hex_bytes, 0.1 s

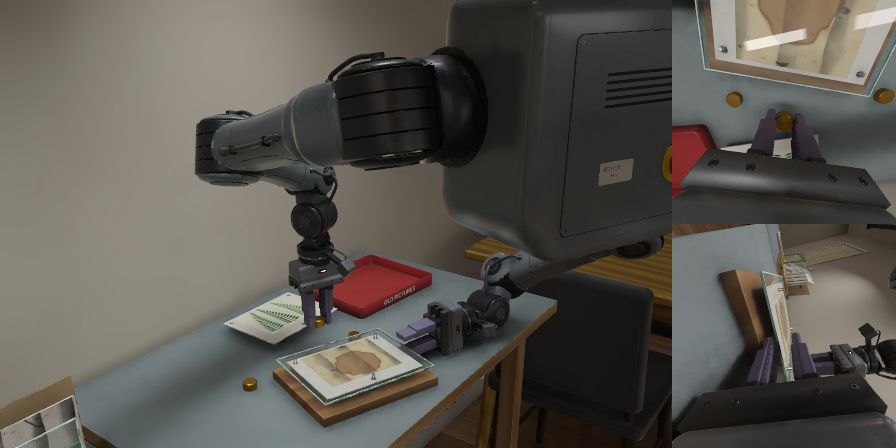R 121 635 1184, -85 7 -53, -6 -100 -4, 23. L -44 608 1236, 1 100 0, -86 0 -51, 25. Base. Camera 682, 0 32 95, 100 1 0

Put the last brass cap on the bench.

800800800800800800C007D18038BB80480C7C3FFF800800800
